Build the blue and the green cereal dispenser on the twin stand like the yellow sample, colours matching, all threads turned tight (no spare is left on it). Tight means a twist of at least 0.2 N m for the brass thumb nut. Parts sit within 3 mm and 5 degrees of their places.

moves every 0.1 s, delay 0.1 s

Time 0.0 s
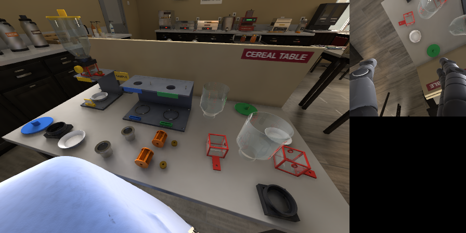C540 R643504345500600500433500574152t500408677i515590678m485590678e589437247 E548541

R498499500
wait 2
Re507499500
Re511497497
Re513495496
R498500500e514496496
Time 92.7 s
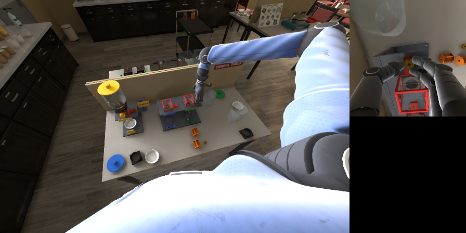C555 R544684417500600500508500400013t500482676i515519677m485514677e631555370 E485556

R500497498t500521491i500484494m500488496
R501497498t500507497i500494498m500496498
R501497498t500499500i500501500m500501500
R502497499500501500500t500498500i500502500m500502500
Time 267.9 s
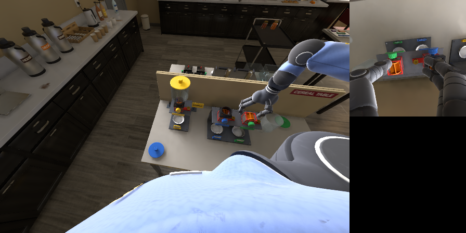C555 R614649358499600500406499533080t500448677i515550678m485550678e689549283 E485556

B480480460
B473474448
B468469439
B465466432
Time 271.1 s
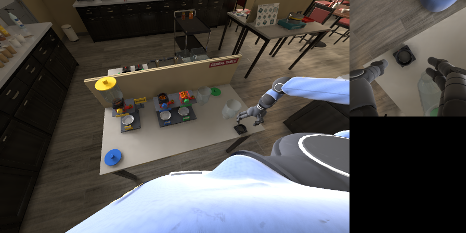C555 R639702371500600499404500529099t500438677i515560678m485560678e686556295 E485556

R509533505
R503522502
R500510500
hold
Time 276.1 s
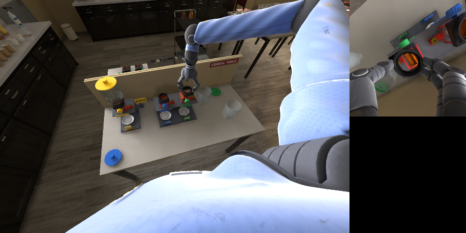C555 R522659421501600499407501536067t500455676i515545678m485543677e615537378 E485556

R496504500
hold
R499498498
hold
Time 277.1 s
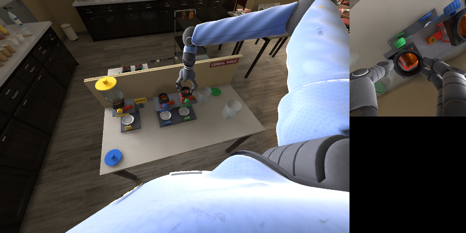C555 R520661422500600500407500536067t500455676i515545678m485543677e612538380 E485556

hold
hold
R498502499
R497505500
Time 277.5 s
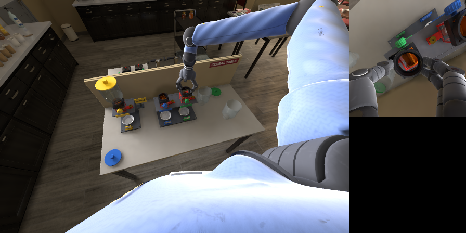C555 R521661422500600500407500536067t500455676i515545678m485543677e613538380 E485556

R497506500
R497504499
R499503498501500501500
R500501498
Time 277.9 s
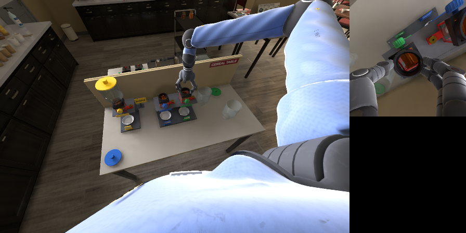C555 R520664422500600500407500536067t500455676i515545678m485543677e612540380 E485556

R500500499
R498500499
hold
R498499498
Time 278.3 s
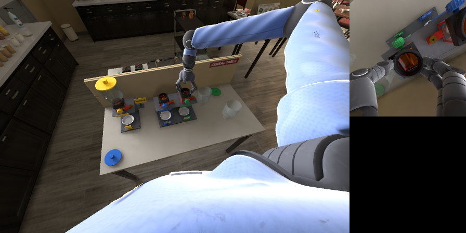C555 R519665422499600501407499536067t500455676i515545678m485543677e612541380 E485556

R499499497
R500499497
R501501498
R500503499
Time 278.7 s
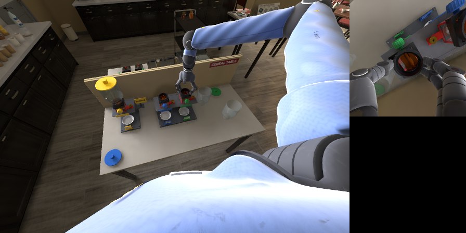C555 R520666422499600501407499536067t500455676i515545678m485543677e612541380 E485556

R500503499
hold
hold
R500502500499500499500
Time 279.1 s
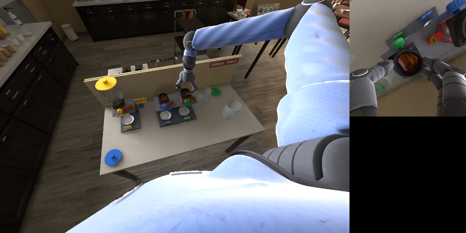C555 R520666422498600501407498536067t500455676i515545678m485543677e613542381 E485556

R499499500
R498490499498500499500
R499485498498500499500
R499484498
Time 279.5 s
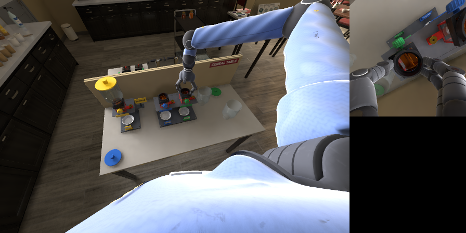C555 R520664422500600499407500536067t500455676i515545678m485543677e612540380 E485556

R499489498
R499494499e497498501
R499498499e497497501
Re497499501
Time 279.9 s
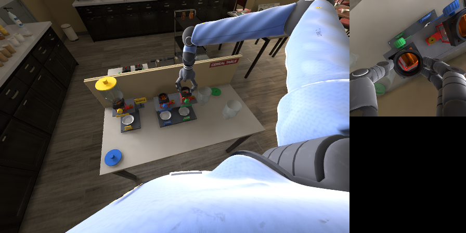C555 R520662422500600498407500536067t500455676i515545678m485543677e612539380 E485556

hold
R499498499500500500500
hold
R499499498
R499502498
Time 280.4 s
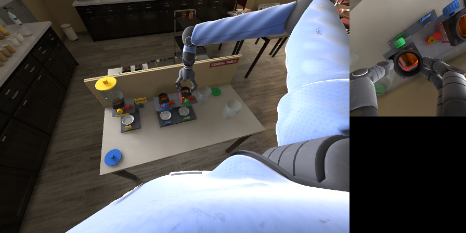C555 R520662422500600498407500536067t500455676i515545678m485543677e611538381 E485556

R499504498501499501500
R499505499
R500504499
R501502498501500500500
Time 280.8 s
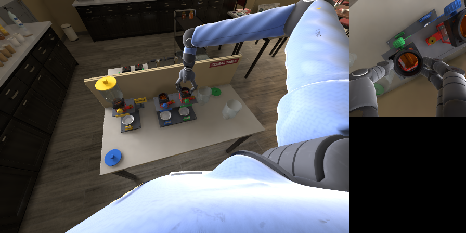C555 R519664422499600499406499535067t500455676i515545678m485543677e612539380 E485556

R500501498
R499500499
R498499499
R498499498
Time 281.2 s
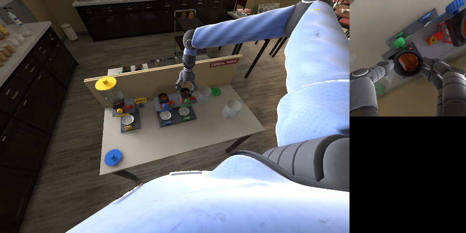C555 R520665422499600500406499535067t500455676i515545678m485543677e612540380 E485556

hold
R500499498
R500500498
R500503499
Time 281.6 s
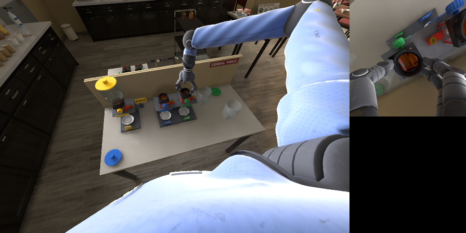C555 R520665422499600500406499535067t500455676i515545678m485543677e612540380 E485556

R500503499
R500502499
hold
hold
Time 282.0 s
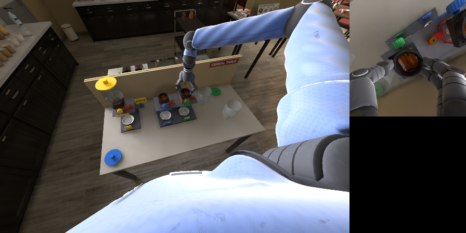C555 R520666423498600500406498535067t500455676i515545678m485543677e613541381 E485556

R499497499
R499492499
R498487499
R499486498499500499500
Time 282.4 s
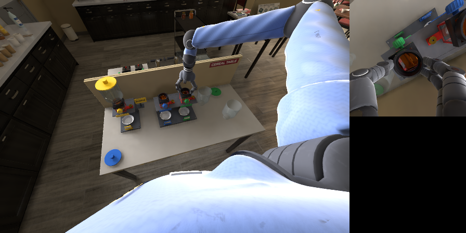C555 R520664422498600500406499535067t500455676i515545678m485543677e612541380 E485556

R499490498
hold
hold
hold
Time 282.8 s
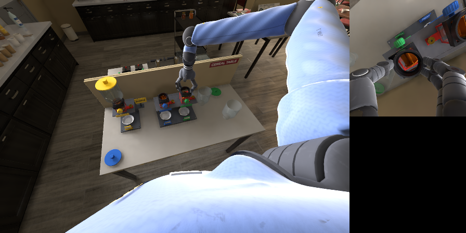C555 R519661422499600499406500535067t500455676i515545678m485543677e612539380 E485556

hold
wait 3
R499501498
R499504498501501500500
R499506498
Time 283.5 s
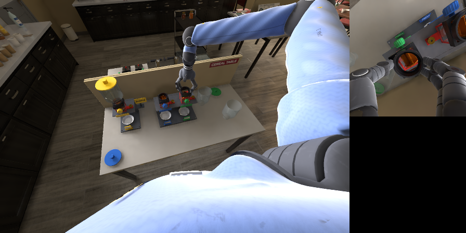C555 R519662422499600499406500535067t500455676i515545678m485543677e612539380 E485556

R499505499
R500503499
R500501499
hold
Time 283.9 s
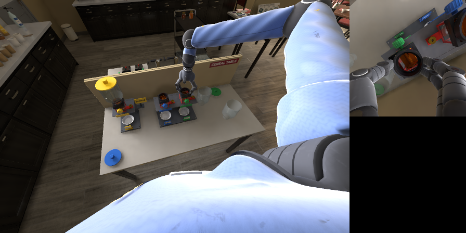C555 R519665422499600500407499535067t500455676i515545678m485543677e612541380 E485556

R498499499
hold
R498499498
R499499497
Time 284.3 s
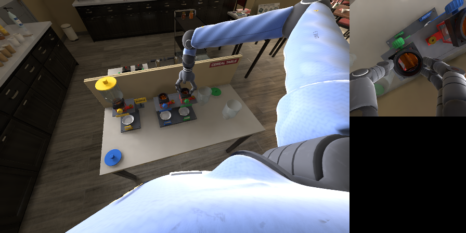C555 R519665422499600500406499535067t500455676i515545678m485543677e612541381 E485556

R500500497
R501502499
R500503500
R500503499
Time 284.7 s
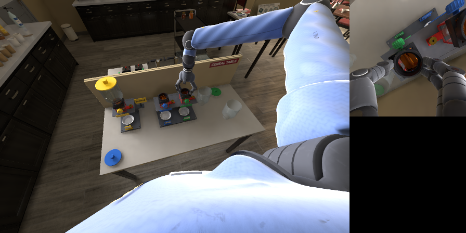C555 R519666422499600500407499535067t500455676i515545678m485543677e612542381 E485556

R500503499
hold
hold
R500498499e499498500
R499493499
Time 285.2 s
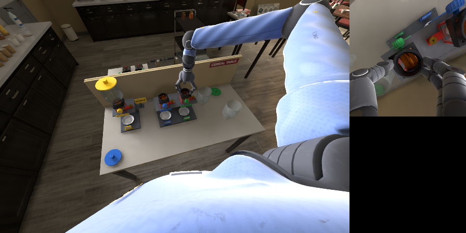C555 R519666423499600500407499536067t500455676i515545678m485543677e612542381 E485556

R499488499
R499486498
R499490498
R499495498
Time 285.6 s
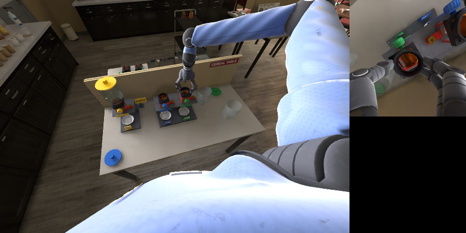C555 R519662422499600500406499535067t500455676i515545678m485543677e612539380 E485556

hold
hold
R499502499
R500504499
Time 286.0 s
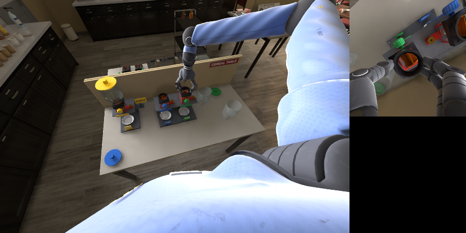C555 R519662422499600500407499535067t500455676i515545678m485543677e612539380 E485556

R500505499
R500505499
R500503498
R500501499
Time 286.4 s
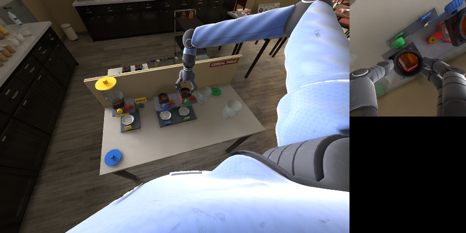C555 R520664422499600500407499535067t500455676i515545678m485543677e612540380 E485556

R499500499
R498500499
hold
R498499498
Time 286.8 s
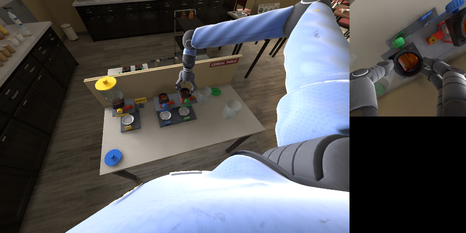C555 R519665422499600500406499535067t500455676i515545678m485543677e612541381 E485556

R499499497
R500500497
R501501498
R500503499
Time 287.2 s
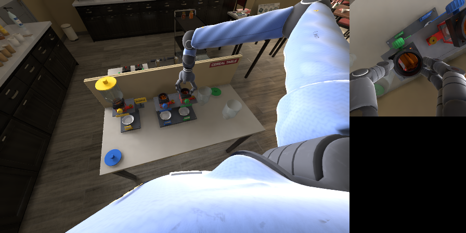C555 R520666422499600500406499535067t500455676i515545678m485543677e612541381 E485556

R500503499
hold
hold
R499498499500500499500
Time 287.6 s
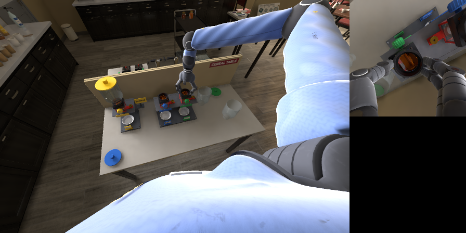C555 R520667422499600500406499535067t500455676i515545678m485543677e612542380 E485556

hold
hold
Rt500517497i500485498m500488499
Rt500506500i500495500m500496500
